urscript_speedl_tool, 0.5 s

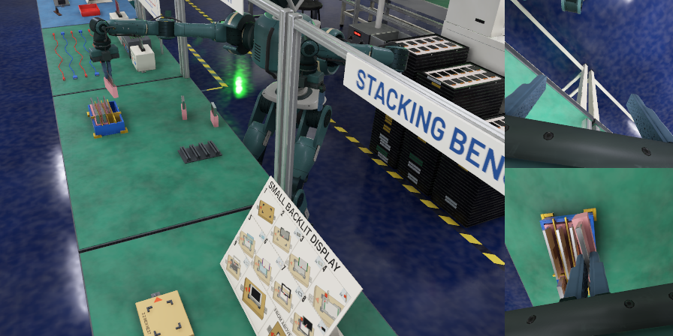R -611 774 1888, 0 100 0, 87 0 50, 5. L 189 730 1527, 0 100 0, 84 0 -55, 110. Base. Camera 960, 0 55 83, 100 0 0

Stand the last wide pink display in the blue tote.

speedl(in_tool([-0.039, -0.016, 0.081, -0.01, 0.00, 0.19]), a=5) # right
rq_move(254) # right
speedl(in_tool([0.000, 0.000, 0.000, 0.00, 0.00, 0.00]), a=5) # left
rq_move(0) # left
set_base([0.000, 0.000, 0.000])
